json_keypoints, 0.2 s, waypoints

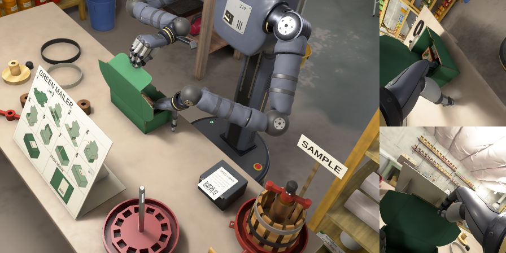R 534 -33 242, 69 6 -72, 72 6 70, 0, tips 14 38 125, 18 52 125, 4 53 125, -13 51 122, -27 49 110. L 479 71 19, 18 4 -98, -10 99 2, 84, tips 15 3 125, 21 -96 125, 4 -96 125, -12 -96 122, -28 -97 106. Base. Camera 1146 917 1140, -47 -50 -73, -79 61 10
{"right": {"points": [451.0, -40.4, 328.0, 527.0, -34.1, 234.8, 541.3, -32.8, 248.7], "thumb": [14.4, 38.3, 124.5], "index": [17.7, 51.6, 125.1], "middle": [4.5, 52.8, 124.8], "ring": [-12.9, 51.1, 121.9], "little": [-27.4, 49.4, 109.7]}, "left": {"points": [457.0, 66.1, 136.6, 473.7, 122.5, 19.8, 483.8, 19.3, 17.5], "thumb": [14.7, 2.5, 124.6], "index": [20.8, -96.4, 125.3], "middle": [4.0, -96.1, 125.4], "ring": [-12.2, -96.3, 121.6], "little": [-27.7, -97.0, 106.1]}, "base": [0.0, 0.0, 0.000]}

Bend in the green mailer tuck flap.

{"right": {"points": [458.2, -41.0, 344.4, 521.3, -35.3, 242.0, 537.4, -34.0, 253.9], "thumb": [18.4, 71.3, 107.5], "index": [19.3, 36.5, 118.3], "middle": [4.8, 44.6, 121.1], "ring": [-12.1, 47.9, 120.6], "little": [-27.5, 49.4, 109.7]}, "left": {"points": [459.2, 64.7, 126.0, 473.2, 123.5, 10.7, 483.0, 23.3, 4.9], "thumb": [14.9, 2.5, 124.6], "index": [23.9, -91.0, 126.3], "middle": [4.0, -95.9, 126.1], "ring": [-12.1, -96.0, 121.6], "little": [-27.9, -98.2, 105.8]}, "base": [0.2, 0.0, 0.000]}
